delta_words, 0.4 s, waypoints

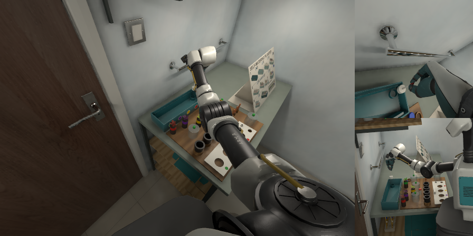R 121 449 738, 0 100 9, -4 -9 100, 0, tips 15 38 124, 16 55 125, 7 45 65, -10 42 58, -22 41 52. Base. Head -28 45. Camera 623, 2 74 67, 100 -2 0

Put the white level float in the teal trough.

R right 1 down 48 tipnear 2 tipleft 1 open 1t501507498i501493498m500499500r500500500l501499501 B500500500
